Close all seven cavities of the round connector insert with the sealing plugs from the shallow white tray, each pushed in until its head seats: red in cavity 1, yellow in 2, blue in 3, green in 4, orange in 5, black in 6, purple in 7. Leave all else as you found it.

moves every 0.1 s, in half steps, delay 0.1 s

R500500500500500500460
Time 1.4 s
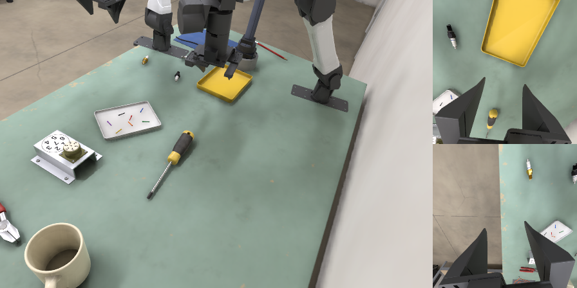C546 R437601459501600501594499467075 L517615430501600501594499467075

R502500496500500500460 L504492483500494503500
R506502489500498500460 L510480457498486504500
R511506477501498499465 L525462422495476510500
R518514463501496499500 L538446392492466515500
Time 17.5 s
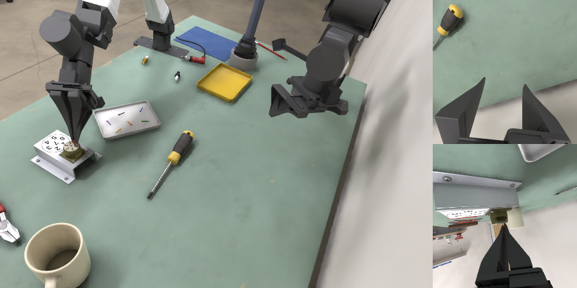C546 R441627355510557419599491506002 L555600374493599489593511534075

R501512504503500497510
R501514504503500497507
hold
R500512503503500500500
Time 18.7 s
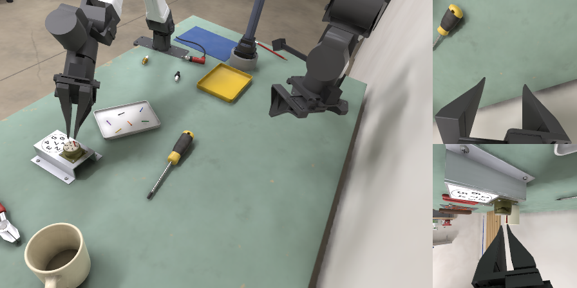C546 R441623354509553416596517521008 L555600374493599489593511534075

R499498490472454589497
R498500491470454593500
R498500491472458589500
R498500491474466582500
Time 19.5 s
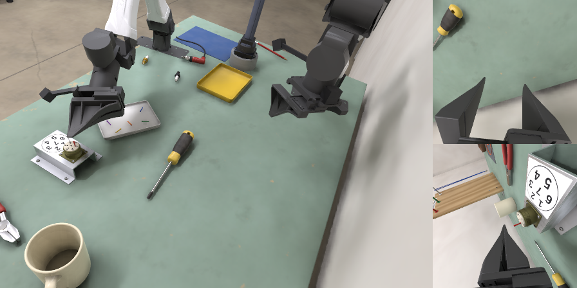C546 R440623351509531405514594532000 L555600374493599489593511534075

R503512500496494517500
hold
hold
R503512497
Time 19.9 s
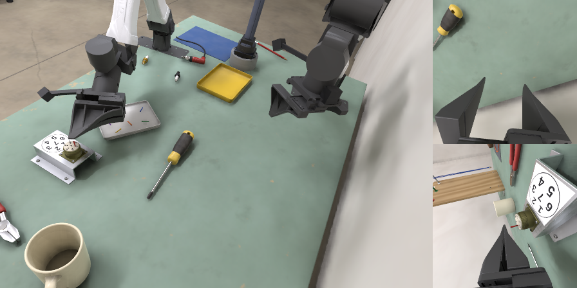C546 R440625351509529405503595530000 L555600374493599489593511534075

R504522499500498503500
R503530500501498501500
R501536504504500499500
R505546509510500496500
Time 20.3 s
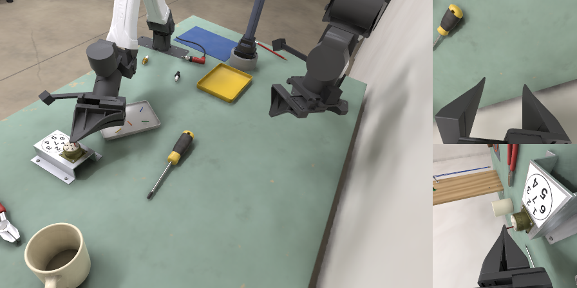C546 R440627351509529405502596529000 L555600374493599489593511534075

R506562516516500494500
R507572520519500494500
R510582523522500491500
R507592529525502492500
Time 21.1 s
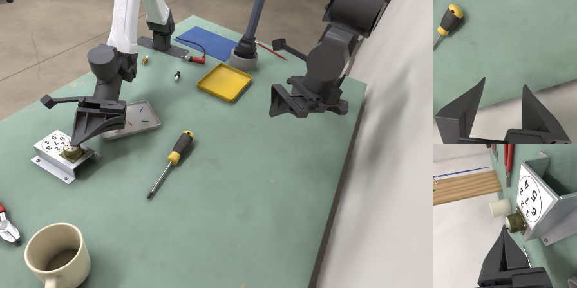C546 R441630351509529405502596529000 L555600374493599489593511534075

R505544514519502491510
R501502501511504488500
R503488503514508480500
R506496516524514470500
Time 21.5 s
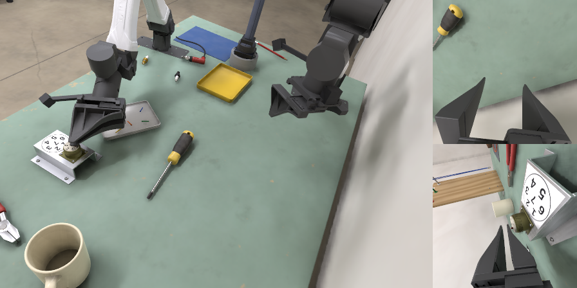C546 R441628350508529405506595530010 L555600374493599489593511534075

R511484525531522459500
R515482532537528448500
R520486541542538439500
R521492548548548434500
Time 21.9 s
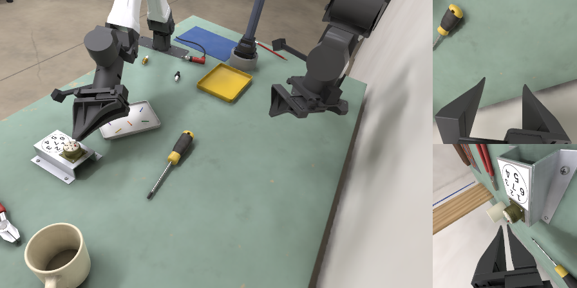C546 R443627355506548412539580546010 L555600374493599489593511534075

R526500557552560432500
R527504561554568434500
R531508566556580437500
R531514566559588443500
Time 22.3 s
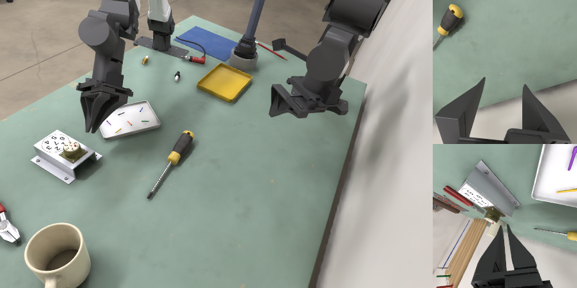C546 R448627366501575434585533540010 L555600374493599489593511534075

R530522567558592451500
R528528568556592461500
R528526558550584475500
R521522545543576486500
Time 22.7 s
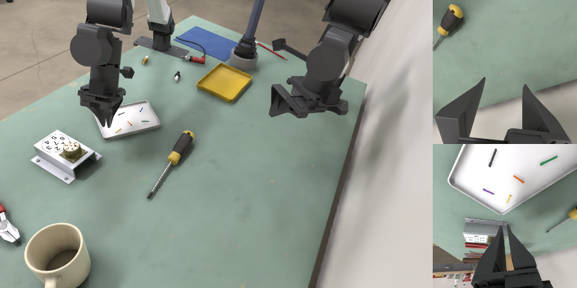C546 R453632380498595470599498485010 L555600374493599489593511534075

R515518529532560493500
R510514518521544497500
R507510507513526499500
R504508499506514500500
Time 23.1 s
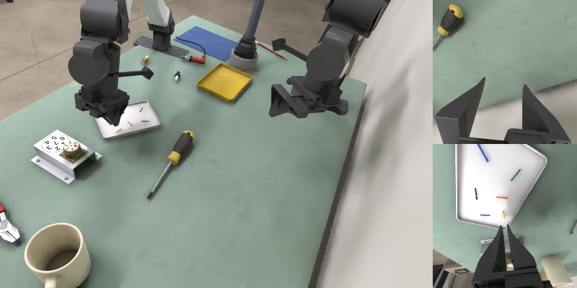C546 R456635386495600493586501449010 L555600374493599489593511534075

R502508496
hold
R503510503503502500500
R502512506
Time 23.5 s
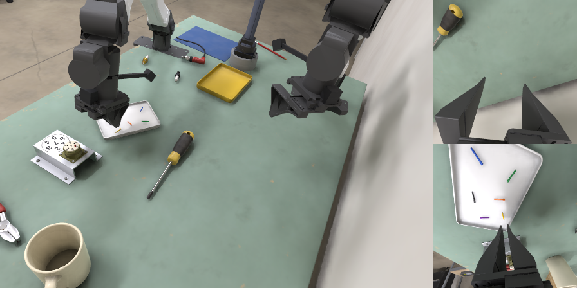C546 R456634385495600492584500446010 L555600374493599489593511534075

hold
R502516511507500499500
R508516509507502496500
R513522512509504495500
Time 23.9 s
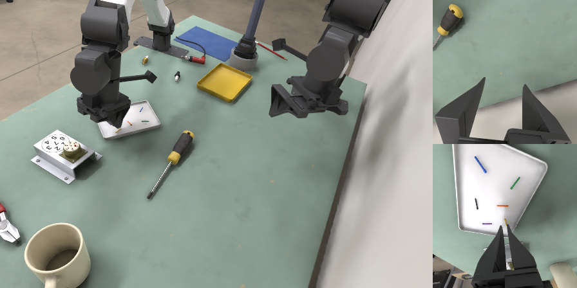C546 R456635385495600494583501445010 L555600374493599489593511534075

R509524510
R505524506
R503524500
R503526500
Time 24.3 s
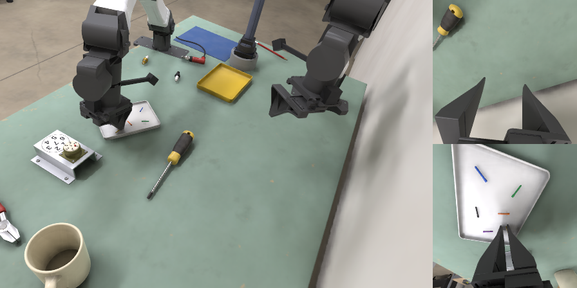C546 R457638387496600496582501443010 L555600374493599489593511534075

R503526500
R504528499
hold
hold
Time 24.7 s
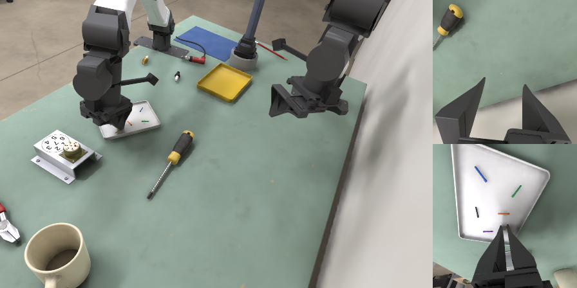C546 R458638387496600496582501443010 L555600374493599489593511534075

R503514497503502500500
R503504497
R505502493499504499500
R505502488496504498500
R506512489
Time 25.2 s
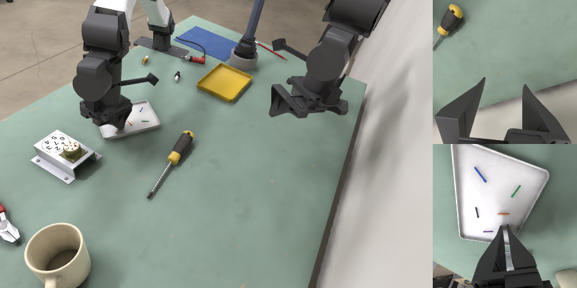C546 R458638387496600497581501442010 L555600374493599489593511534075

R503520495
R503524497
R503528497501500499500
hold
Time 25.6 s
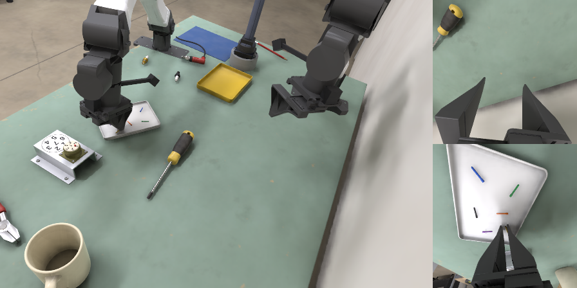C546 R458638387496600495581500441010 L555600374493599489593511534075

hold
R504526496501500499503
hold
R502526496501500499496
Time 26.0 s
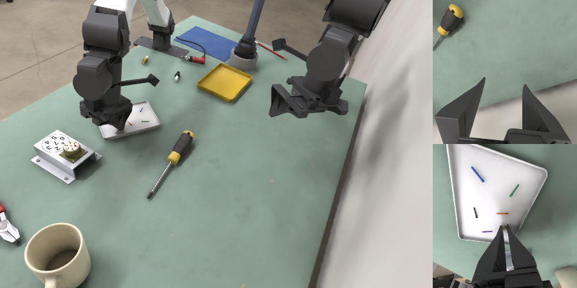C546 R458638387496600495581500441013 L555600374492599489593511534075

hold
hold
hold
hold
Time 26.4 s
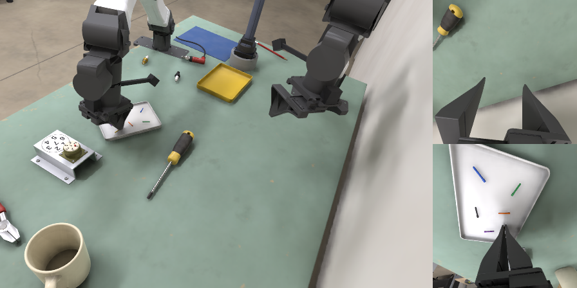C546 R458638387496600495581500441003 L555600374493599489593511534075

hold
R503512497501500499497
R503500497501504499500
R503498497503522503500
R504502496504544504506
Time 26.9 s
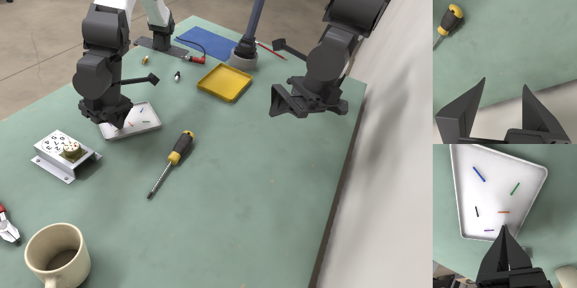C546 R458637386496600495580500439002 L555600374493599489593511534075

R499508499504566507500
R501508499505576509500
R500506500505568509500
R499504499501552507500
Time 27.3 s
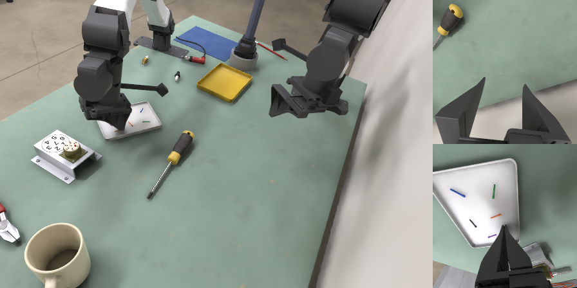C546 R458638386490600502546506411002 L555600374493599489593511534075

R497512500501530504500
R499522501
R499522499
hold
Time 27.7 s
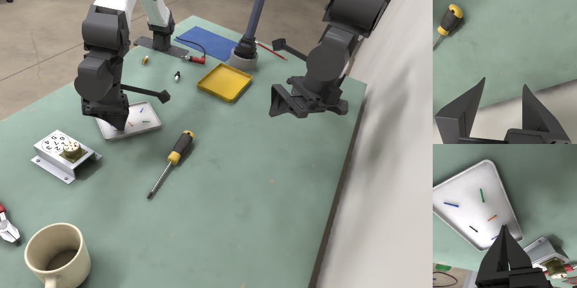C546 R458638386489599504529507405002 L555600374492599489593511534075

hold
R497522500501502501510
R497522500501502501507
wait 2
R498512504
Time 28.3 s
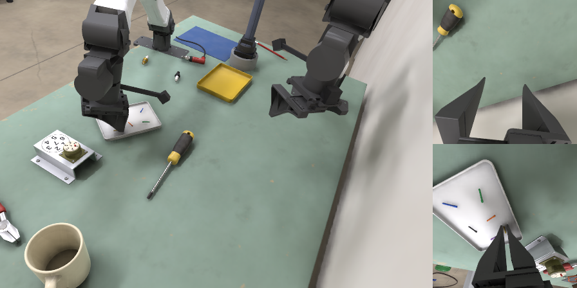C546 R458638386488599503529506404009 L555600374493599489593511534075

R498494504
R496486504506494500500
R497492500504484502500
R495496497503474503500
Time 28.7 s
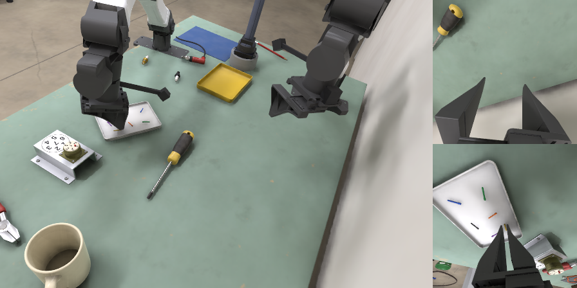C546 R458636386489599505532508406009 L555600374492599489593511534075

R495494497501468504500
R498496494501450504500
R499496493504426507500
R499498493508402509500
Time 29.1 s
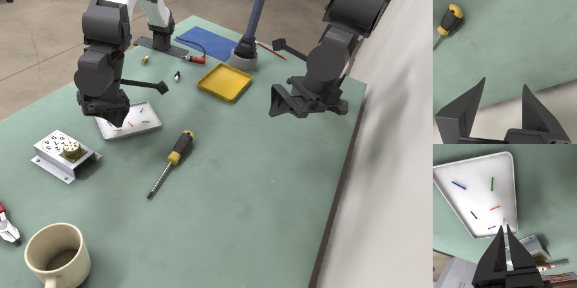C546 R457636387485599505556512418009 L555600374493599489593511534075

R496498493512390511500
R496500493518386511500
R495502488521386511500
R497502487522390510500
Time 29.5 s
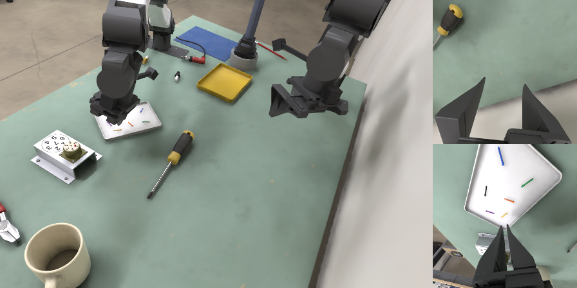C546 R457635387477597503595523481009 L555600374492599489593511534075

R497500487525396510500
R498502494526402512500
R497510503529412512500
R497510508532412512500
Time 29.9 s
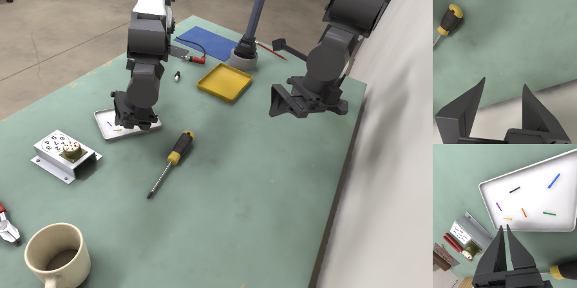C546 R456635385469595499582527550009 L555600374492599489593511534075

R497500500533402513500
R497496500536394514500
R497498500537392515500
R497502503537398515500
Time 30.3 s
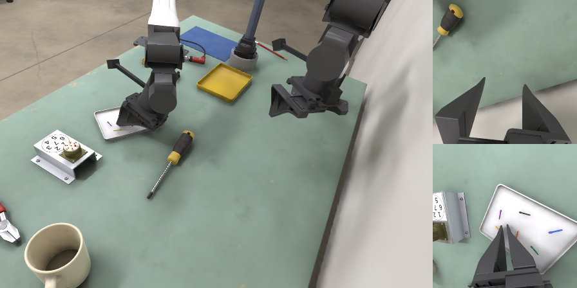C546 R455636385462593497529515594009 L555600374492599489593511534075

R498506504535416515500
R498512507529438512500
R499516511522460507500
R499520514518478503500
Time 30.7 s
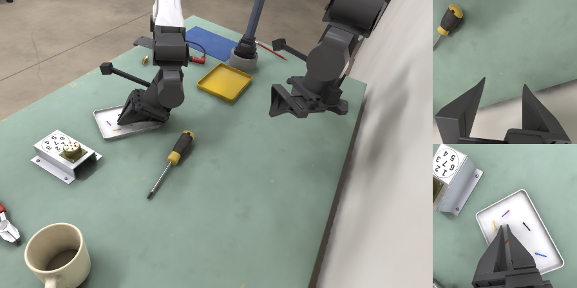C546 R455635383456589490476499597009 L555600374492599489593511534075

R497524518
R500528518513498499500
hold
hold
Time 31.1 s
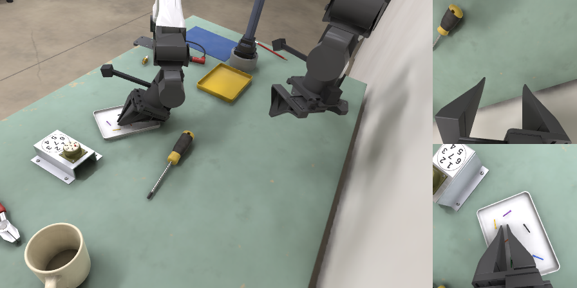C546 R455633383455589486470499595009 L555600374492599489593511534075

R496550522531502496500
R496564525543502494500
R497574527539502492500
R500574524
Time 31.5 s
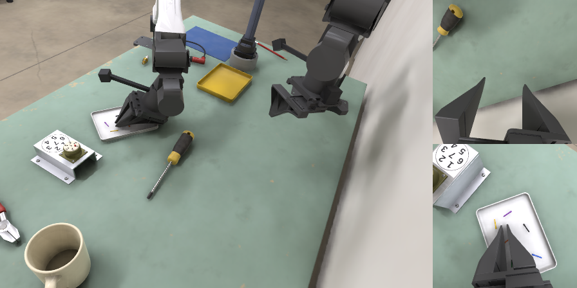C546 R453634384453588498471487595009 L555600374492599489593511534075

R505568517
R505564512
hold
hold
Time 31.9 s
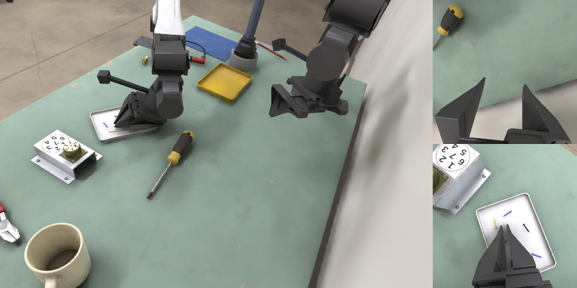C546 R452637386452588502471482594009 L555600374492599489593511534075

hold
hold
hold
hold
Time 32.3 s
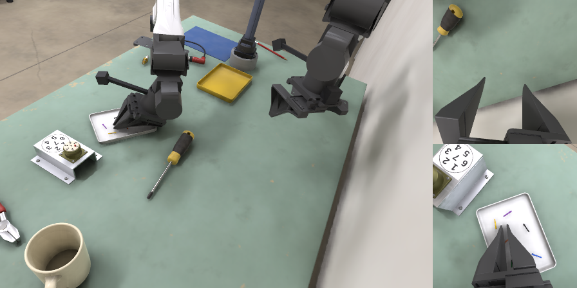C546 R452639387452588504472480594009 L555600374492599489593511534075

hold
R506516495499500493500
R503496495496500498500
R503494492493500495500
R501494489489500494500
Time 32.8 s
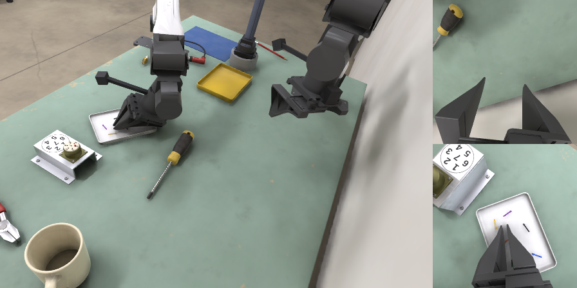C546 R452638387452588503472481594009 L555600374492599489593511534075

R505494488488500492500
R504496489489500494500
R501498492490500495500
R499502496
